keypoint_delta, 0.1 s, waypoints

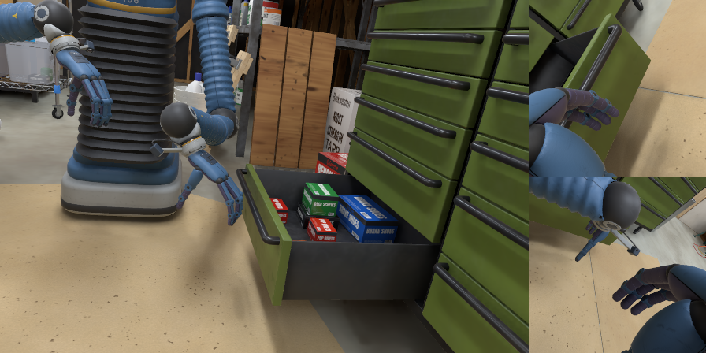R -410 226 990, 0 100 0, 86 0 -51, 102, tips 15 -17 141, 23 100 142, 6 100 142, -10 101 138. L -92 417 927, 0 100 0, -95 0 32, 116, tips 15 30 137, 23 -115 141, 6 -114 140, -10 -115 135. Camera 692, 4 31 95, 99 -13 0

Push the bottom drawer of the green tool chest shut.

R500500500497502502505500498t500500500i500500500m500500500r500499500 L516500504t500500500i500500500m500500501r500500500
